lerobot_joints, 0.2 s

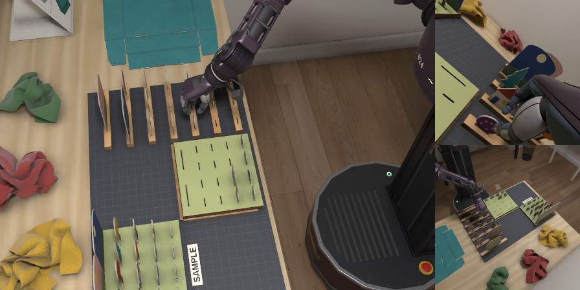R joints 88 28 -110 77 50 -47 72, 649 -112 87, 8 0 -100, 100 -1 8, 7, tips 13 25 105, 13 53 105, 6 37 62, -8 33 55, -18 33 50. Torso joints 661. Base. Camera 727 744 1206, -9 -55 -83, -99 16 0
{"j1.pos": 87.8, "j2.pos": 28.4, "j3.pos": -110.3, "j4.pos": 76.8, "j5.pos": 50.5, "j6.pos": -47.3, "j7.pos": 72.4, "grip.pos": 8, "thumb_x.pos": 12.6, "thumb_y.pos": 25.4, "thumb_z.pos": 104.5, "index_x.pos": 12.9, "index_y.pos": 52.7, "index_z.pos": 105.0, "middle_x.pos": 5.6, "middle_y.pos": 37.0, "middle_z.pos": 62.3, "ring_x.pos": -7.9, "ring_y.pos": 33.5, "ring_z.pos": 55.3, "little_x.pos": -18.2, "little_y.pos": 32.9, "little_z.pos": 49.8, "t1.pos": 660.7, "forward.pos": 0.0, "left.pos": 0.0, "turn_left.pos": 0.0}

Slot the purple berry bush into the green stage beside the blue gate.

{"j1.pos": 85.5, "j2.pos": 27.6, "j3.pos": -110.3, "j4.pos": 75.0, "j5.pos": 48.6, "j6.pos": -46.0, "j7.pos": 73.3, "grip.pos": 9, "thumb_x.pos": 12.6, "thumb_y.pos": 25.0, "thumb_z.pos": 104.8, "index_x.pos": 12.9, "index_y.pos": 52.7, "index_z.pos": 105.0, "middle_x.pos": 5.5, "middle_y.pos": 37.1, "middle_z.pos": 61.9, "ring_x.pos": -8.0, "ring_y.pos": 33.4, "ring_z.pos": 55.3, "little_x.pos": -18.0, "little_y.pos": 32.6, "little_z.pos": 49.5, "t1.pos": 660.7, "forward.pos": 0.1, "left.pos": -0.1, "turn_left.pos": 0.0}
